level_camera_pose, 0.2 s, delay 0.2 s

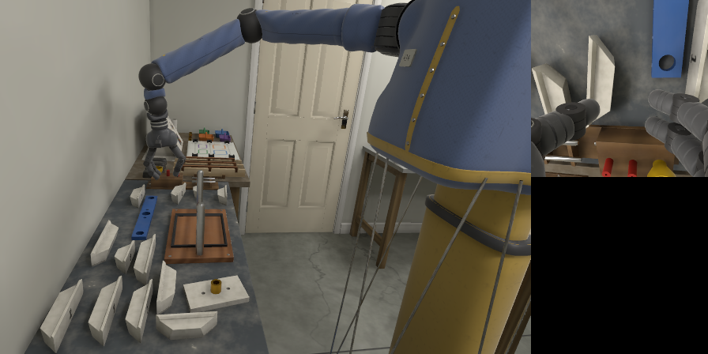R -340 444 1245, 12 99 10, -99 13 -7, 48, tips 0 -32 176, 15 39 178, -15 39 178. Camera 551, 3 33 94, 100 -9 0
R415611561512599510401513493048t500500500i500500500m500500500

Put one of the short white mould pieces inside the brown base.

R425617558514597521401515495047t500496500i500496500m500496500
